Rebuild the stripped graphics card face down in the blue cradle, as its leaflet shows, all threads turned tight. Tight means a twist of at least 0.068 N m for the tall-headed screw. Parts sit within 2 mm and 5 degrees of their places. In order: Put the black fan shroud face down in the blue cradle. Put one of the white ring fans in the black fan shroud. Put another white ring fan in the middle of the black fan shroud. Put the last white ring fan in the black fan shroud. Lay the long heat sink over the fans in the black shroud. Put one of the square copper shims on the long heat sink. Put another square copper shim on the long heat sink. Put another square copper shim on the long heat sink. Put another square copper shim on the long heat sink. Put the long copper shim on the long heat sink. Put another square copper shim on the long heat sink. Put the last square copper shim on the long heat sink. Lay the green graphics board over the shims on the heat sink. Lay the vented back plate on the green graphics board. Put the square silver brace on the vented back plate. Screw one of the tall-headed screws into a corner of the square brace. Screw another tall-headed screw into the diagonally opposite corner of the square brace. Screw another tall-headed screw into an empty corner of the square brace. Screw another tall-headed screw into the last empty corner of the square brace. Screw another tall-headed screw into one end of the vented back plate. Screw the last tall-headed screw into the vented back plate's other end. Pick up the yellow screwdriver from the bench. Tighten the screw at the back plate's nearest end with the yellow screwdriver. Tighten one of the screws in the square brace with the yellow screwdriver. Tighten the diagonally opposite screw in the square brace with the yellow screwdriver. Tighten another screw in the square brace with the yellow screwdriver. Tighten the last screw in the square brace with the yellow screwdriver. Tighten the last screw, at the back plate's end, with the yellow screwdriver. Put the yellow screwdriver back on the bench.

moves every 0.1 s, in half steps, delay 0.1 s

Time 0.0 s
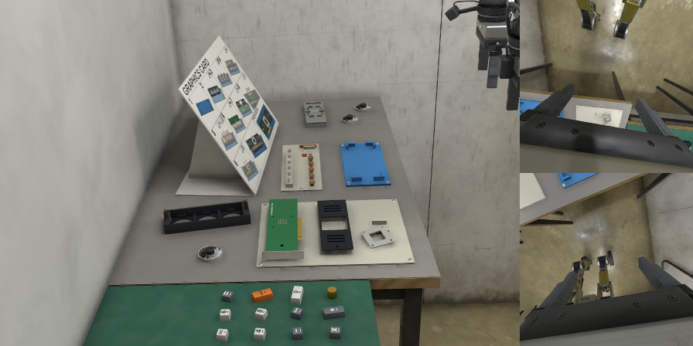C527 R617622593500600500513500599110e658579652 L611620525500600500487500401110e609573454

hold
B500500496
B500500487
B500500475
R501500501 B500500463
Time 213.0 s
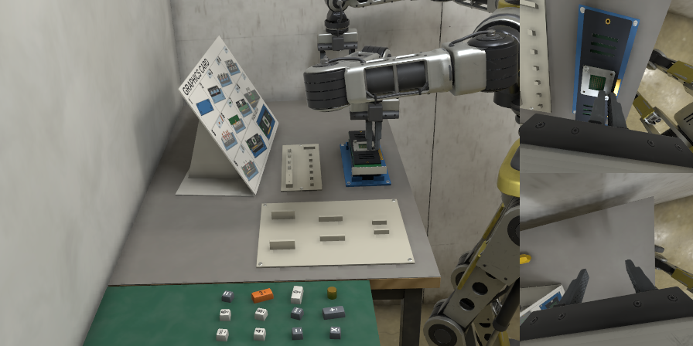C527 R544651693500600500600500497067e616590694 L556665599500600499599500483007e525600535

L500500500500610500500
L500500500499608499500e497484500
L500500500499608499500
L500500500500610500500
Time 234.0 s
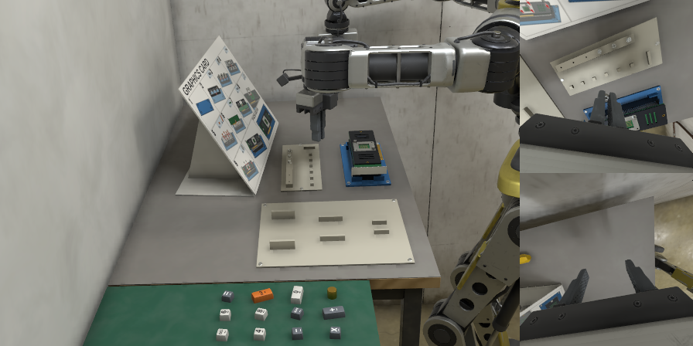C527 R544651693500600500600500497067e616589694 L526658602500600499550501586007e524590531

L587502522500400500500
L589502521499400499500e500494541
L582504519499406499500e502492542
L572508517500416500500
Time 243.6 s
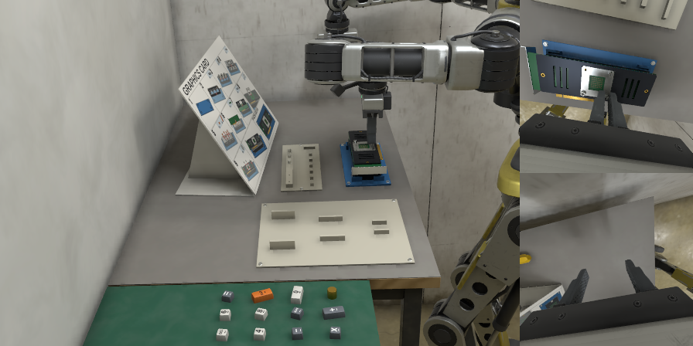C527 R544651693500600500600500497067e616591694 L556665609500600500520500598008e525592547

L500500500500608500500e501488504
L500500500500608500500
L500500500500610500500
L500500500500610500500
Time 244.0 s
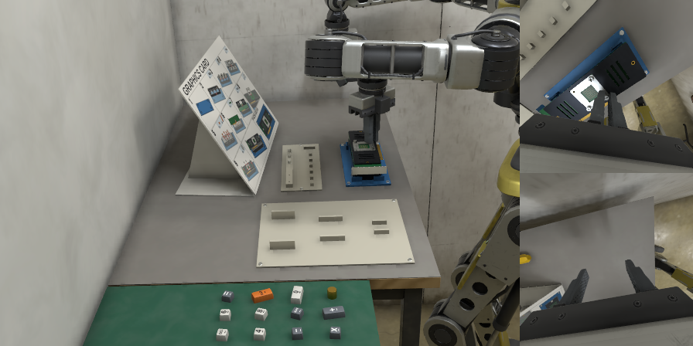C527 R544651693500600500600500497067e616591694 L556665609500600500586500552008e525590547

L500500500500608500500
L500500500500608500500
L500498500500610500500
L500498500500610500500
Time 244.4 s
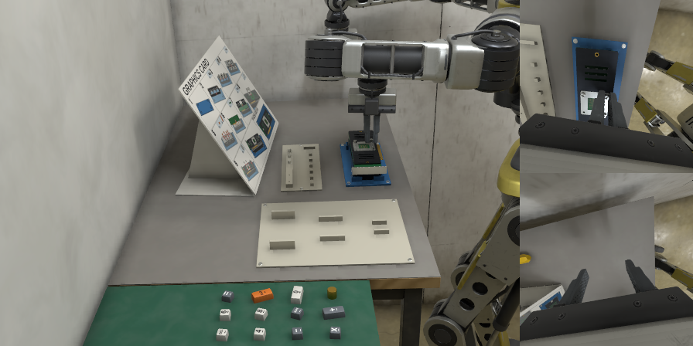C527 R544651693500600500600500497067e616591694 L556665609500600500596500472008e525590547

L500498500500610500500e500490500
L500498500500608500500
L500500500500608500500
L500500500500610500500
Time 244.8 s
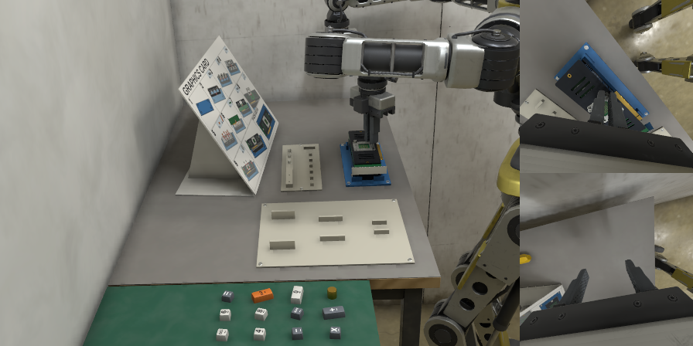C527 R544651693500600500600500497067e616591694 L556665609500600500545500411008e525589547

L500498500500610500500
L500498500500608500500
L500498500500608500500e503492506
L500498500500610500500
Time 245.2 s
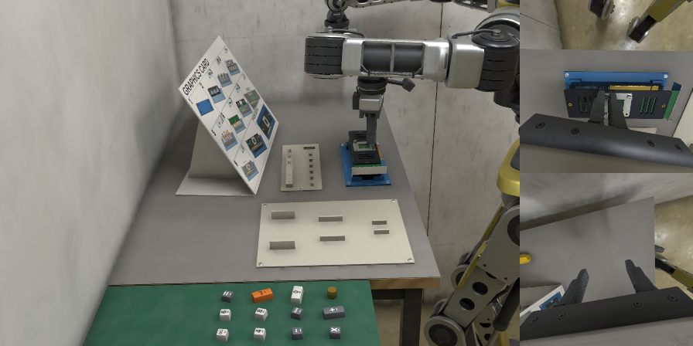C527 R544651693500600500600500497067e616591694 L556665609500600500465500406008e525589547

L500498500500610500500
L500498500500610500500
L500500500500608500500
L500500500500600500500e501492504
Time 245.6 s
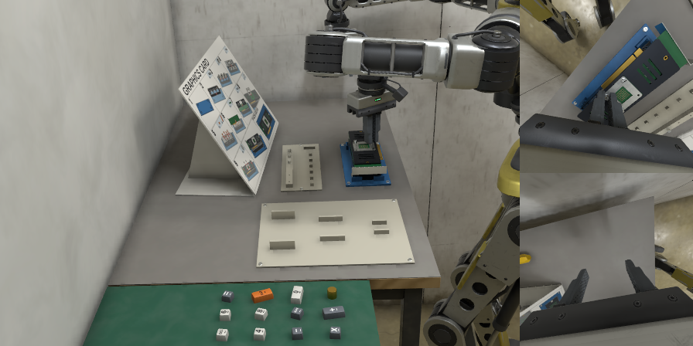C527 R544651693500600500600500497067e616591694 L556665609501600500407501462008e526588547

L500498500500564500500
L500498500499524501500
hold
hold
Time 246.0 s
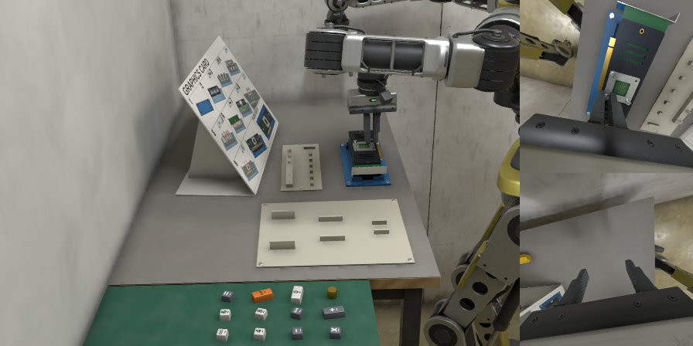C527 R544651693500600500600500497067e616591694 L556665609501600500400501500008e526587548

hold
hold
hold
L500496500
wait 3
L500498500500500500510
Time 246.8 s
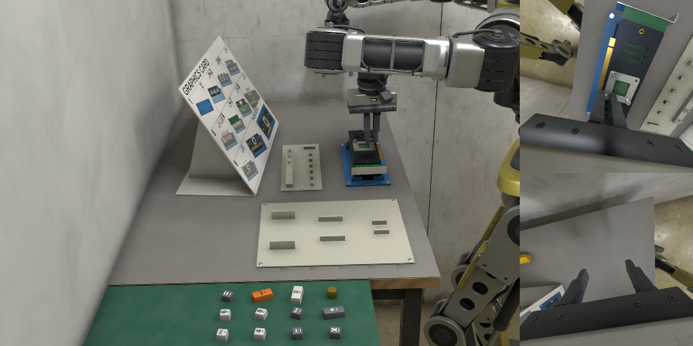C527 R544651693500600500600500497067e616591694 L556665609500600499400500500008e526587548

L500498500500500500505
hold
hold
hold
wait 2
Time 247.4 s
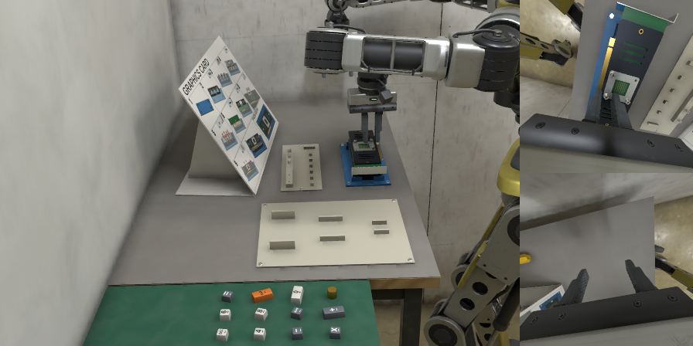C527 R544651693500600500600500497067e616591694 L556664609500600499400500500018e526587548

hold
L500500500500476500500
L500500500500432500500
L500500500500400500500
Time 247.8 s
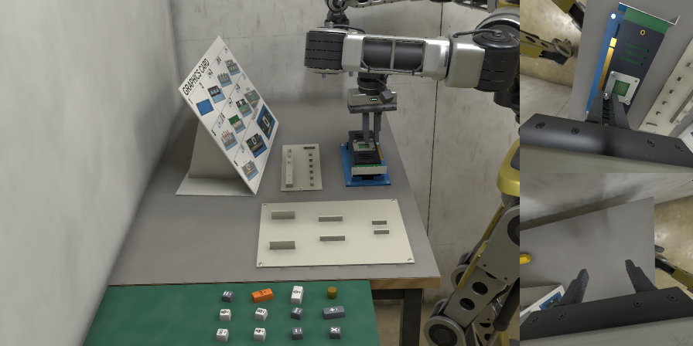C527 R544651693500600500600500497067e616591694 L556665609500600499400500493013e526587548

L500500500500392500500
L500500500500392500500
L500500500500390500500e501498501
L500500500501390501500
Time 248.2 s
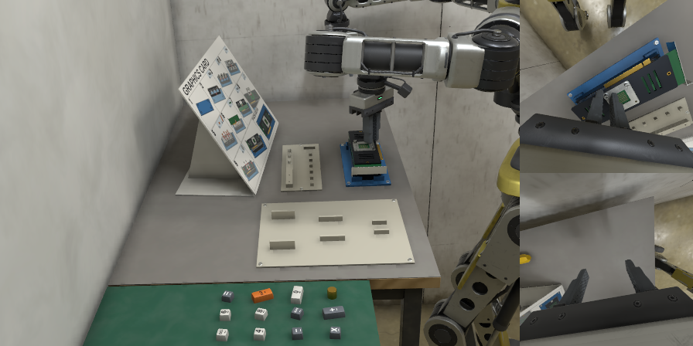C527 R544651693500600500600500497067e616591694 L556665609501600499427500432013e526588547

L500500500500392500500
L500500500500392500500
L500500500500390500500
L500500500500390500500
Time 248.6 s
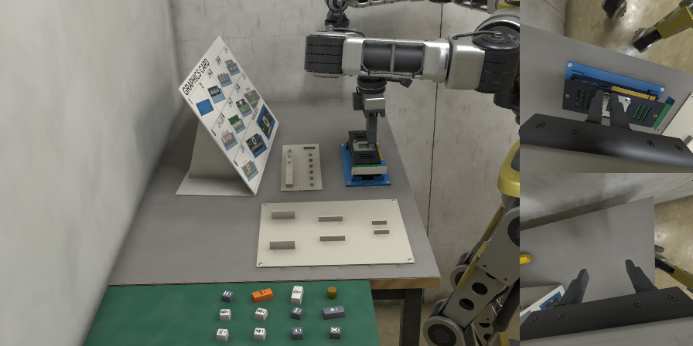C527 R544651693500600500600500497067e616591694 L556665609500600500510500401013e526589547

L500500500500390500500e500498500
L500500500500392500500
L500500500500392500500
L500500500500390500500
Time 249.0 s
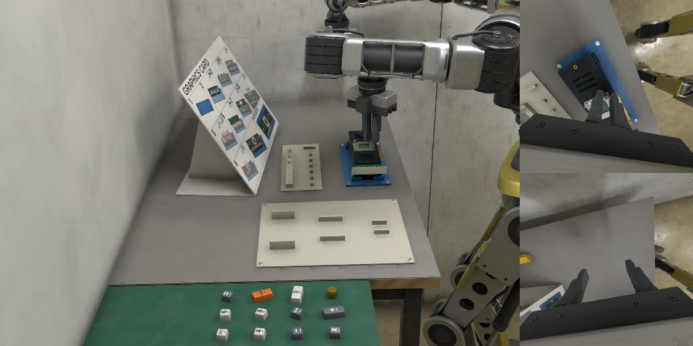C527 R544651693500600500600500497067e616591694 L556665609500600500580500440013e525589547

L500500500500390500500
L500500500500392500500e500498500
L500500500500392500500
L500500500499390501500
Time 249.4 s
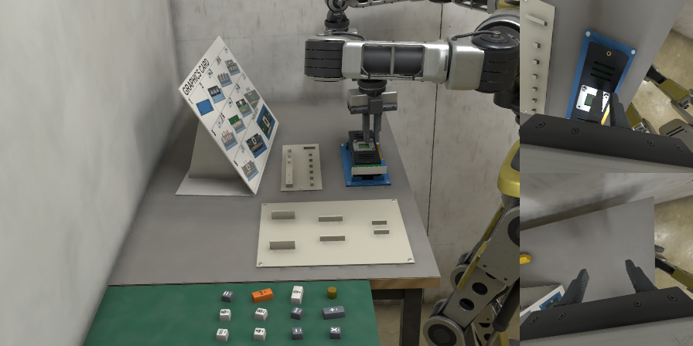C527 R544651693500600500600500497067e616591694 L556665609500600500598500518013e525590547

L500500500500390500500
L500500500500392500500
L500500500500392500500e500502500
L500500500500390500500
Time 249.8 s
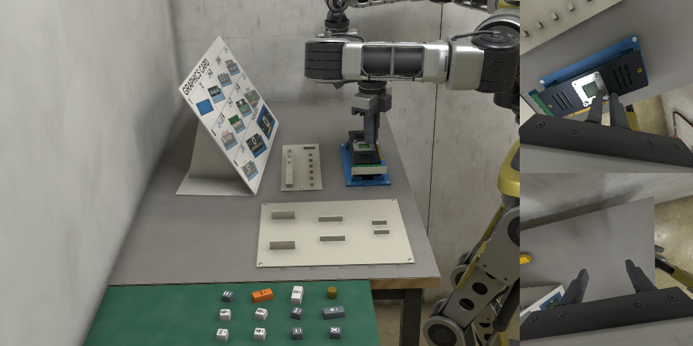C527 R544651693500600500600500497067e616591694 L556665609500600500562500578013e525591546

L500500500500390500500
L500500500500392500500e500502500
L500500500500392500500
L500500500500416500500
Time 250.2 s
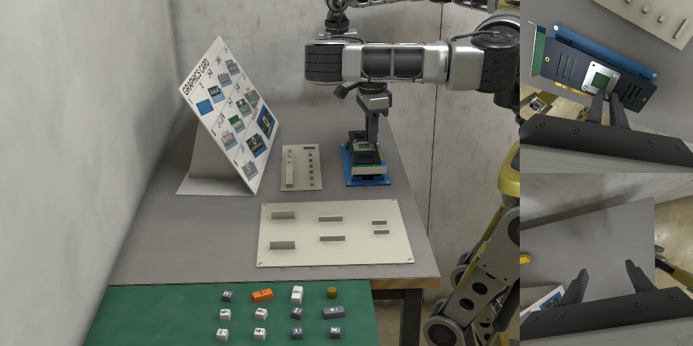C527 R544651693500600500600500497067e616591694 L556665609500600500475500597013e525592546

L500500500500458500500
hold
hold
hold
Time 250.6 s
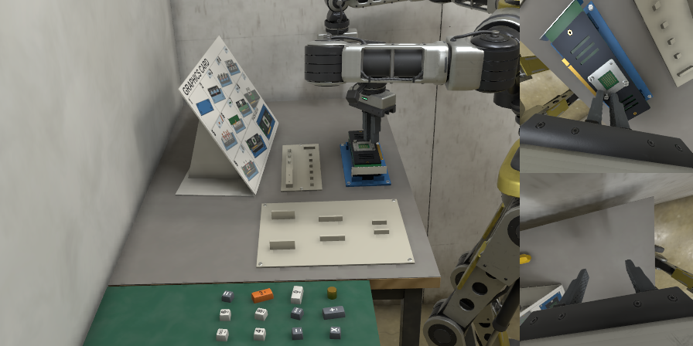C527 R544651693500600500600500497067e616591694 L556664609500600500440500580013e525592546

hold
L500502500
hold
L500502500
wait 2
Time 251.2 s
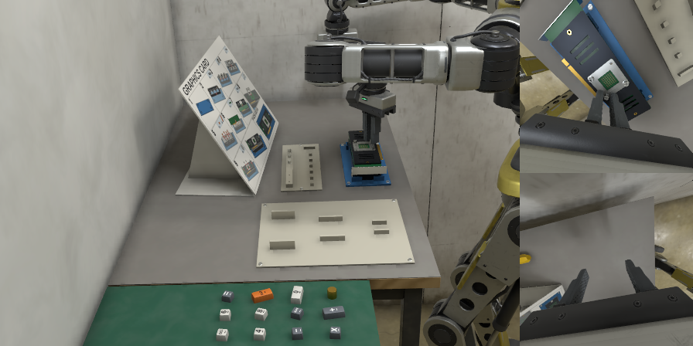C527 R544651693500600500600500497067e616591694 L556665609500600500440500580013e525592546

hold
L500500500500546500487
L500500500500592500500
L500500500500608500500e501488504
L500500500500608500500
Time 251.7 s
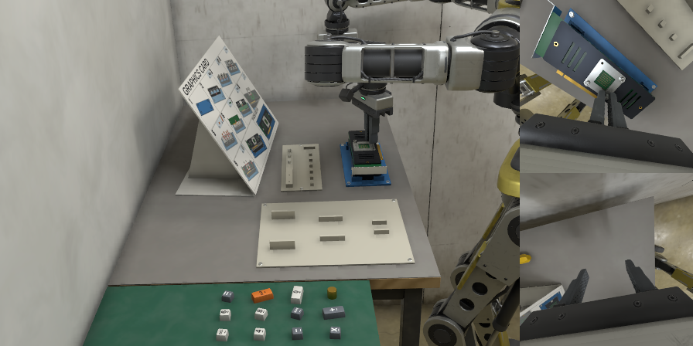C527 R544651693500600500600500497067e616591694 L556665609500600500470500595007e525592546

L500500500500608500500
L500500500500608500500
L500500500500610500500
L500500500500610500500
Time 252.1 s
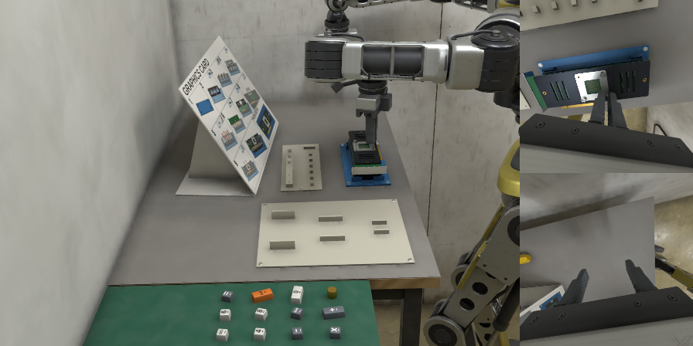C527 R544651693500600500600500497067e616591694 L556665609500600500540500592007e525591547

L500500500500608500500e500494500
L500500500500608500500
L500500500500610500500
L500500500500610500500e500492500
